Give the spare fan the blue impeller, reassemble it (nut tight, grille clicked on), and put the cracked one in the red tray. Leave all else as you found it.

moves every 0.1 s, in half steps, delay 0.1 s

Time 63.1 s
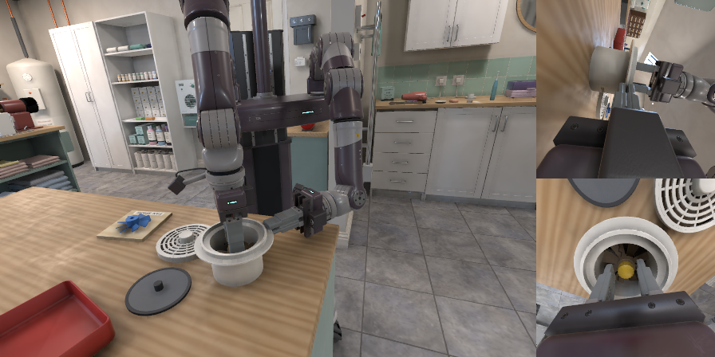C522 R479582363500600500482500598039e473466401 L496577370413502451498400500004e548514427

R500498503500608500500
R500498503502606499500
R502498503502606499500
R501498502500608500500
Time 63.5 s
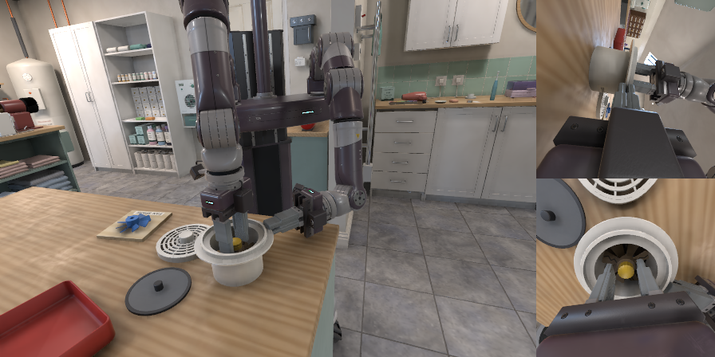C522 R478582363500600500559500581039e473466401 L496577370413502451498400500004e548514427

R501498502500608500500
R501498502500608500500
R501498502500608500500
R501498502499608498500
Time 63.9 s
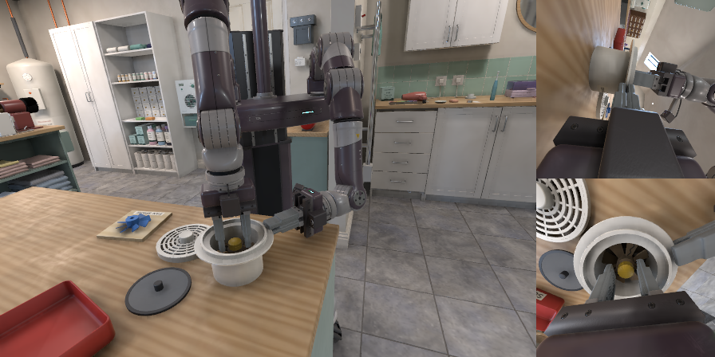C522 R479582363500600500598500521039e473466401 L496577370413502451498400500004e548514427

R501498502499606498500
R500498503500606500500
R501498502502608499500
R501498502499608498500
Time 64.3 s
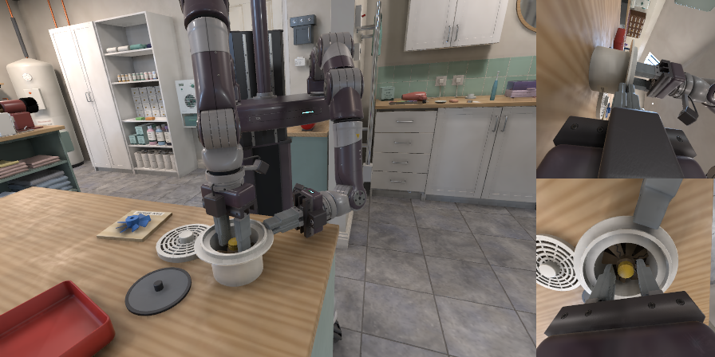C522 R478582363500600500576500435039e473466401 L496577370413502451498400500004e548514427

R501498502500608500500
R502498503500608500500
R501498502500608500500
R500498503499606498500
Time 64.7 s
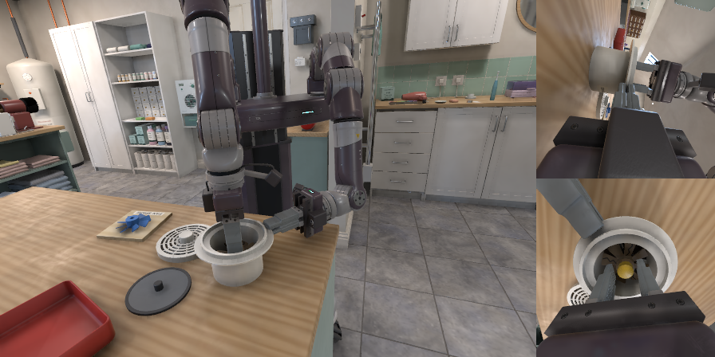C522 R479582363500600500504500400039e473467401 L496577370413502451498400500004e548514427

R500498503499606498500
R501498502500608500500
R501498502500600500461
R501498502500564500500
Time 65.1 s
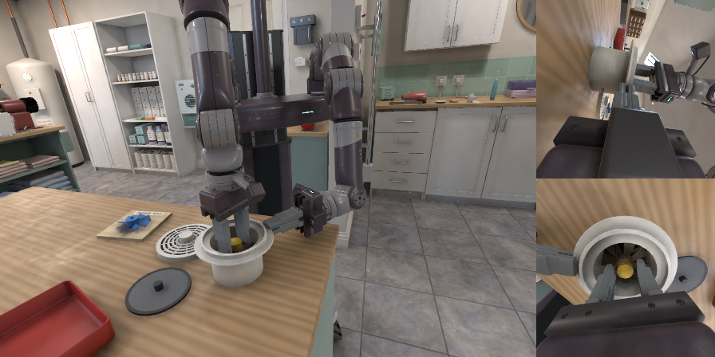C522 R478582363500600500430500428034e473467401 L496577370413502451498400500004e548514427

R501498502500520500500
R501498502500462500500
R501498502500414500500
R501498502500394500500
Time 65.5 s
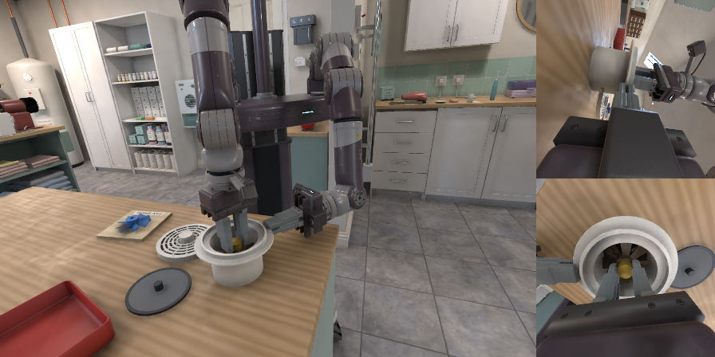C522 R479582363500600500432500426025e473467401 L496577370413502451498400499004e548514427

R501498502500392500500
R501498502498390501500
R501498502498390501500
R501498502498392501500
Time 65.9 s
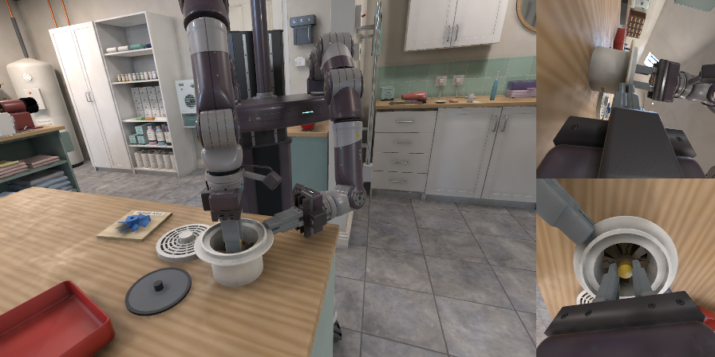C522 R479582363500600501509500400025e473467401 L496577370413502451498400500004e548514427

R501498502498392501500
R501498502498392501500
R501498502498390501500
R501498502498390501500
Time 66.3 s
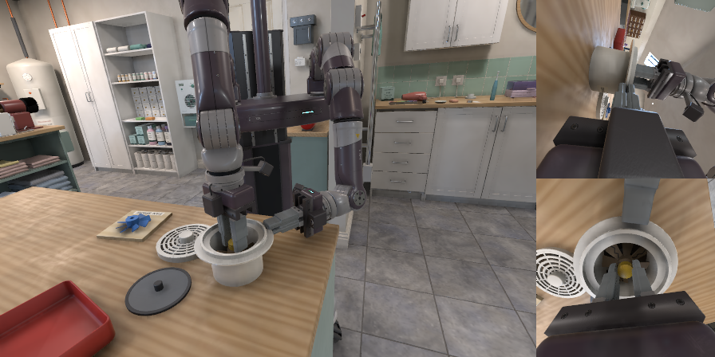C522 R479582363500600501579500439025e473467401 L496577370413502451498400500004e548514427

R501498502498392501500
R501498502498392501500
R500498503500392500500
R500498503500392500500
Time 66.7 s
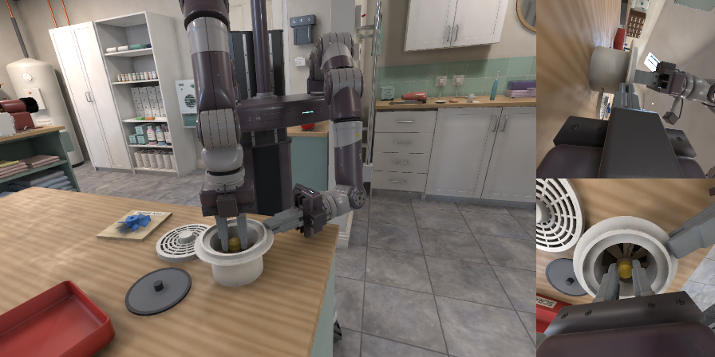C522 R479582363500600500600500507025e473467401 L496577370413502451498400500004e548514427

R500498503498390501500
R500498503498390501500
R500498503498392501500
R500498503498392501500
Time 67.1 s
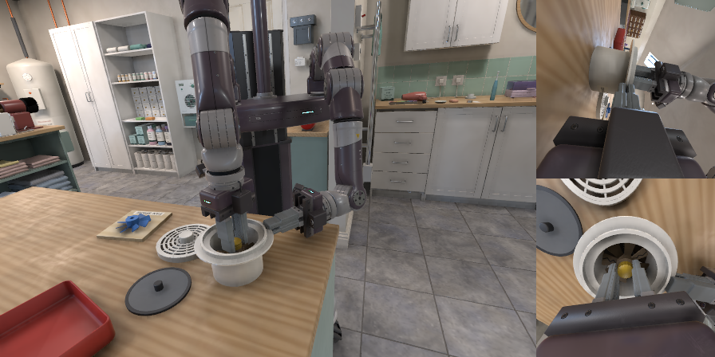C522 R479582363500600500554500584025e473467401 L496577370413502451498400500004e548514427

R500498503498392501500
R500498503498390501500
R500498503498390501500
R501498502498392501500
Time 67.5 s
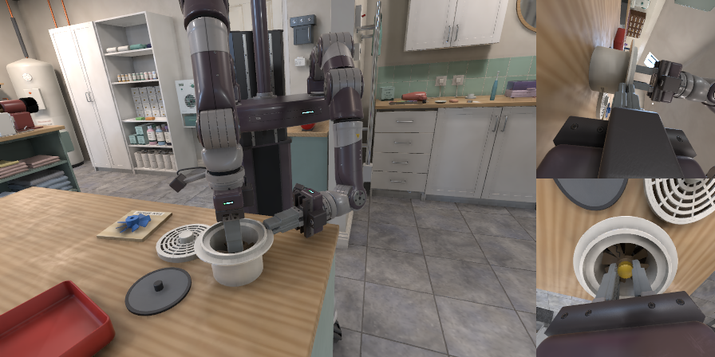C522 R479582363500600501484499599025e473467401 L496577370413502451498400500004e548514427

R501498502498392501500
R501498502497390500500
R501498502497398500500
R501498502497438500500
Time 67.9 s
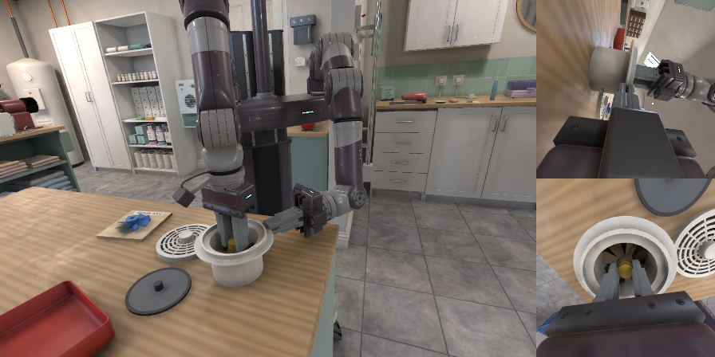C522 R479582363500600501416500555025e473467401 L496577370413502451498400500004e548514427

hold
R501498502500496500500
hold
hold
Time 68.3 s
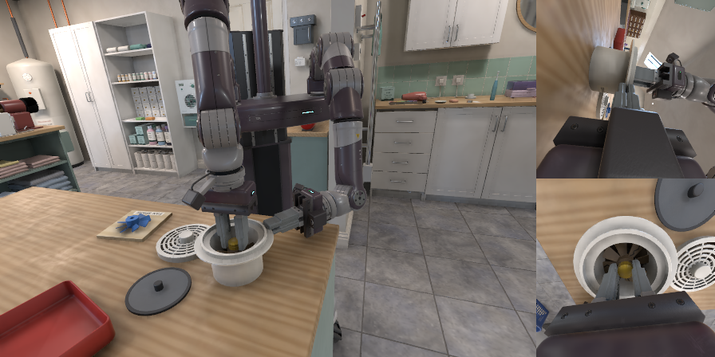C522 R479582363500600501404500529025e473467401 L496577370413502451498400500004e548514427

R501498502499504498514
R501498502499514498500
R501498502500550500500
R500498503500588500500
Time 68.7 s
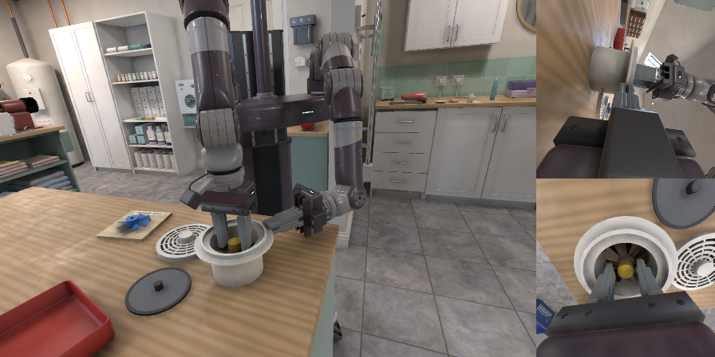C522 R479582363500600500408500539039e473467401 L496577370413502451498400500004e548514427

R501498502500604500500
R501498502500606500500
R501498502500608500500
R501498502500608500500
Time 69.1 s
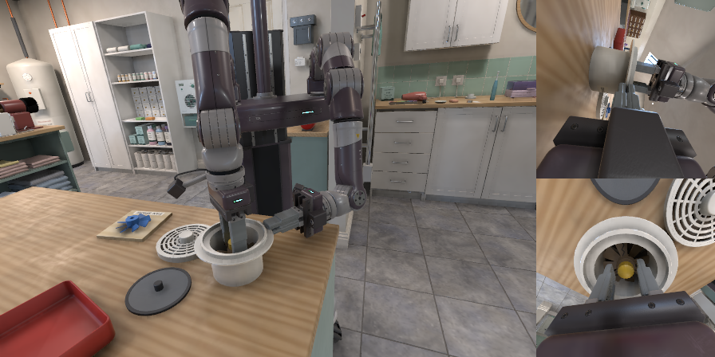C522 R479582363500600500462500592039e473467401 L496577370413502451498400500004e548514427

R501498502500608500500
R500498503500608500500
R500498503500608497500
R501498502500606497500
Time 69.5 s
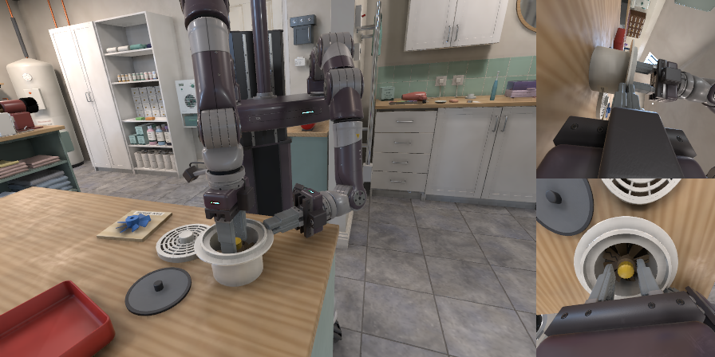C522 R479582363500600500532500595039e473467401 L496577370413502451498400500004e548514427

R501498502500606500500
R502498503500608500500
R502498503500608500500
R501498502500608500500
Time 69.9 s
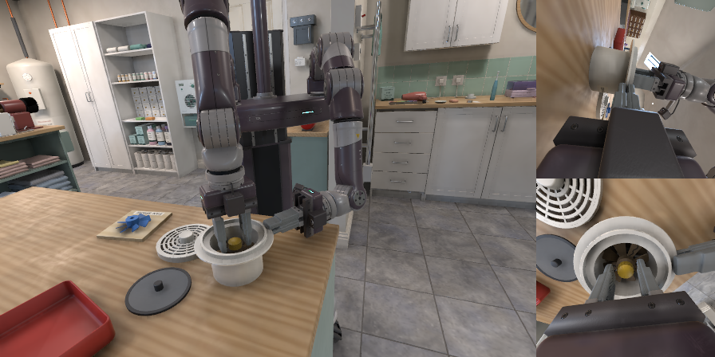C522 R479582363500600500595500531039e473467401 L496577370413502451498400500004e548514427

R501498502502608499500
R500498503500608497500
R500498503500608500500
R501498502500606500500
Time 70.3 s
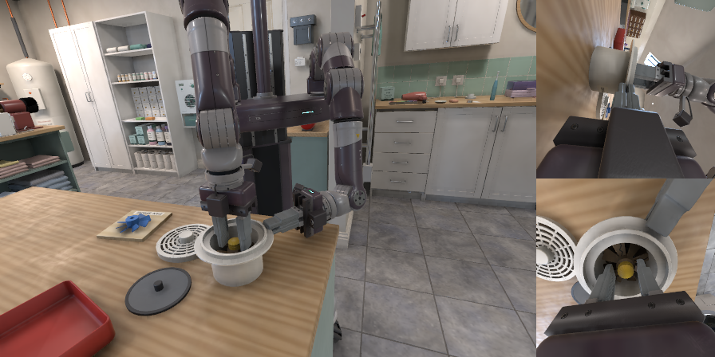C522 R478582363500600500587500451039e473467401 L496577370413502451498400500004e548514427

R501498502500606500500
R501498502500608500500
R501498502500608500500
R501498502499608498500
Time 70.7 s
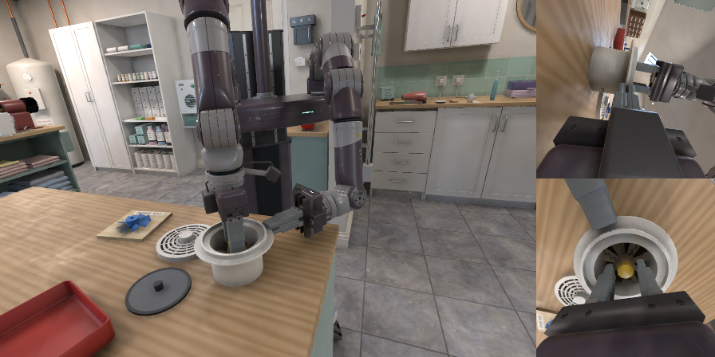C522 R479582363500600501524501403039e473467401 L496577370413502451498400500004e548514427

R501498502499608498500
R501498502500606500500
R501498502500606500500
R501498502500600500460
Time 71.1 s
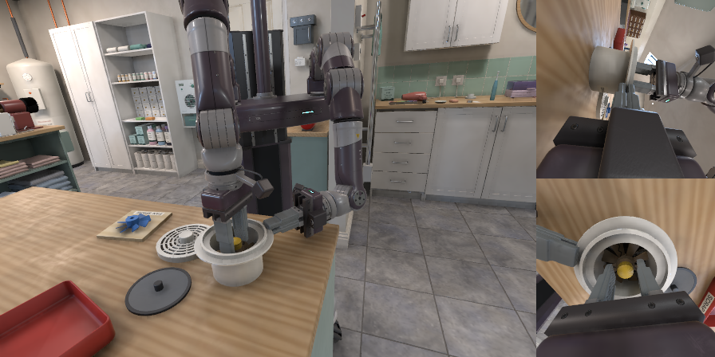C522 R479582363500600500446500416039e473467401 L496577370413502451498400500004e548514427

R500498503500566500500
R501498502500520500500
R501498502500460500500
R501498502498412501500
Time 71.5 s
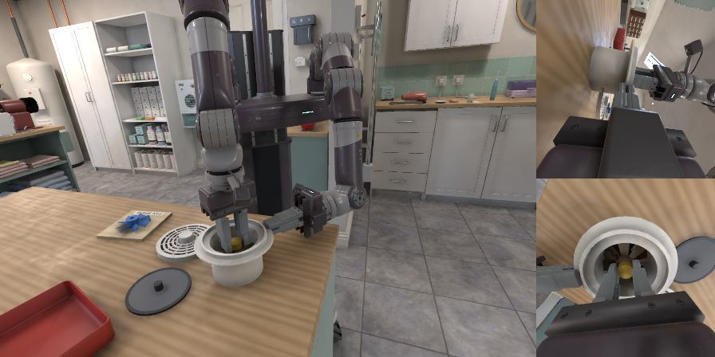C522 R479582363500600500418500443026e473467401 L496577370413502451498400500004e548514427

R501498502498394501500
R501498502500392500500
R500498503498392501500
R501498502498392501500
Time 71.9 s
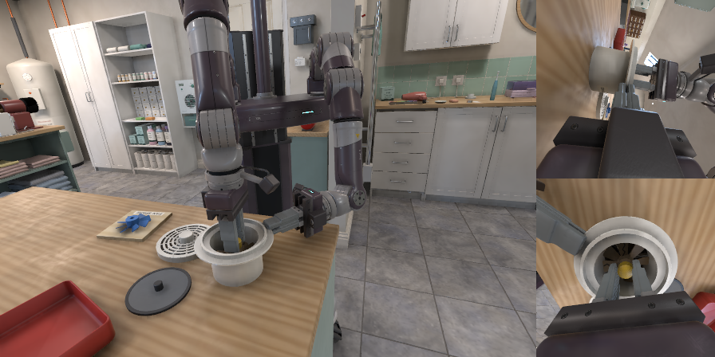C522 R479582363500600500488500401026e473467401 L496577370413502451498400500004e548514427

R501498502498392501500
R501498502498390501500
R501498502498390501500
R501498502498392501500
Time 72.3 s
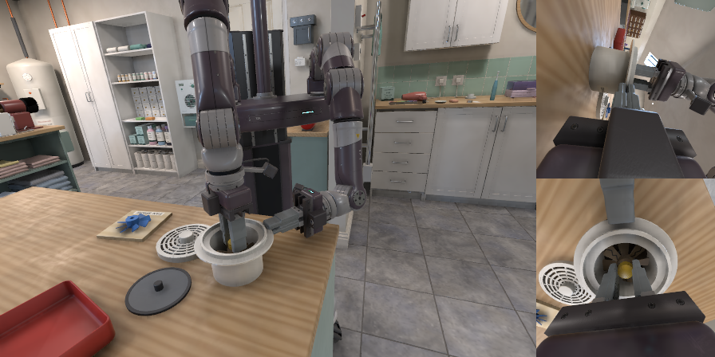C522 R479582363500600501565501424026e473467401 L496577370413502451498400500004e548514427

R501498502498392501500
R501498502498392501500
R501496502498392501500
R501496502500390500500
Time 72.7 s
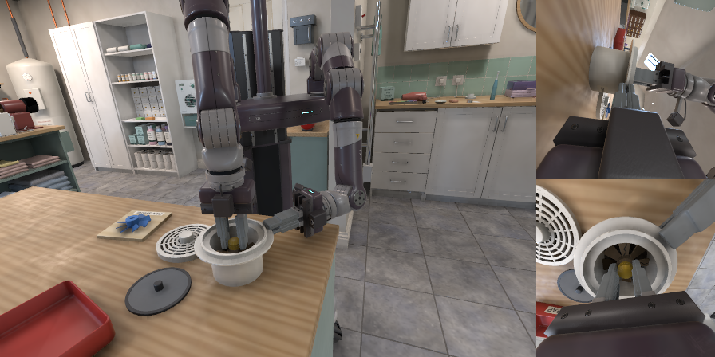C522 R479582363500600500600500496026e473467401 L496577370413502451498400500004e548514427

R501498502500390500500
R501498502498392501500
R501498502498392501500
R501498502500392500500
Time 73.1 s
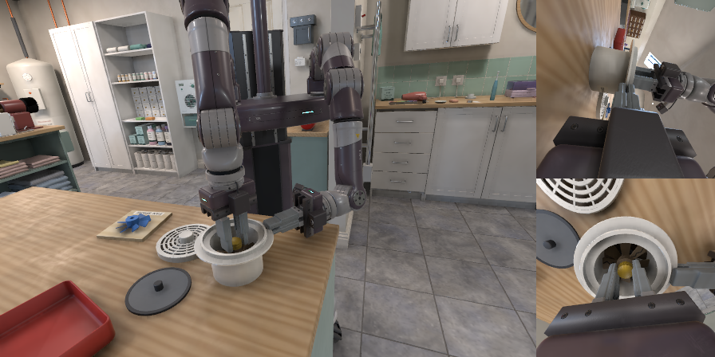C522 R479582363500600500570500571026e473467401 L496577370413502451498400500004e548514427

R501498502500392500500
R501496502498390501500
R501498502498390501500
R501498502498392501500
